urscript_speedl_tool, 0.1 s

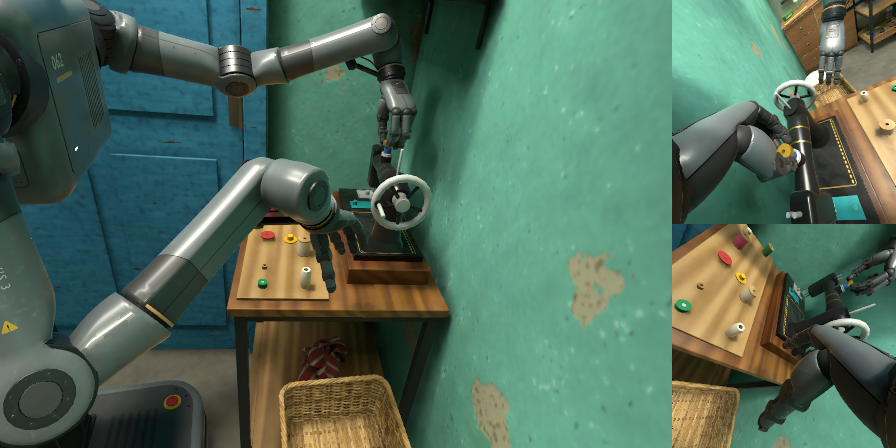R 47 415 566, 34 94 -8, 26 -1 97, 96, tips 17 -13 122, 29 106 123, 6 107 125, -18 107 121. L 150 276 880, -1 100 1, -40 -1 92, 20, tips 18 -28 123, 25 -64 124, 6 -65 124, -13 -40 59. Base. Camera 548, 5 50 86, 100 -10 0

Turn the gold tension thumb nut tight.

speedl(in_tool([0.000, 0.000, 0.000, 0.00, 0.00, 0.00]), a=5) # right
rq_move(0) # right
set_thumb([0.000, 0.000, 0.000]) # right
set_index([0.000, 0.000, 0.000]) # right
set_middle([0.000, 0.000, 0.000]) # right
set_ring([0.000, 0.000, 0.000]) # right
speedl(in_tool([-0.008, -0.002, 0.004, -0.02, 0.01, -1.82]), a=5) # left
rq_move(204) # left
set_thumb([0.000, 0.000, 0.000]) # left
set_index([0.000, 0.000, 0.000]) # left
set_middle([0.000, 0.000, 0.000]) # left
set_ring([0.000, 0.000, 0.000]) # left
set_base([0.000, 0.000, 0.00])
